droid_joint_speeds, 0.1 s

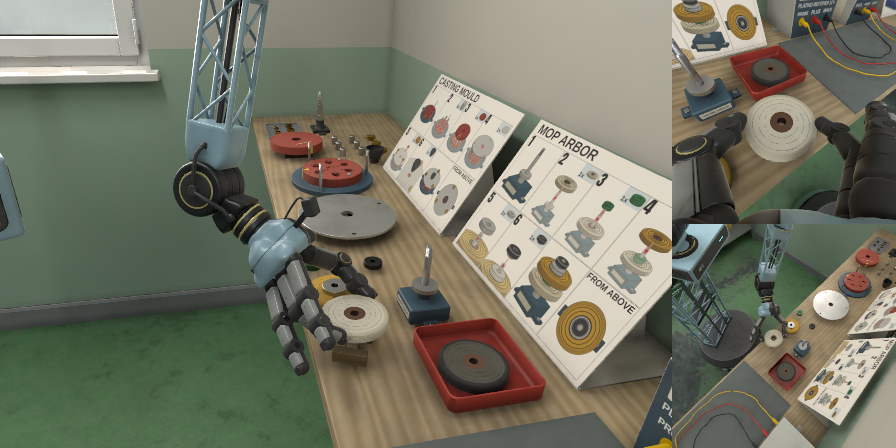R joints -7 61 -2 135 61 -63 104, 533 -179 923, 37 -76 -53, -88 -47 5, 92, tips 0 -62 176, 30 111 168, 0 53 178, -30 113 166. Torso joints 680. Base. Camera 137 -635 1372, 56 69 -45, 78 -62 2

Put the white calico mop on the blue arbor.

[0.01, -0.58, -0.05, 0.25, 0.00, 0.16, -0.34, 0.50, 0.000, -0.012, 0.000, 0.000, -0.018, 0.009, 0.000, 0.000, 0.000, 0.000, -0.023, 0.016, -0.001, 0.000, 0.000, 0.00]
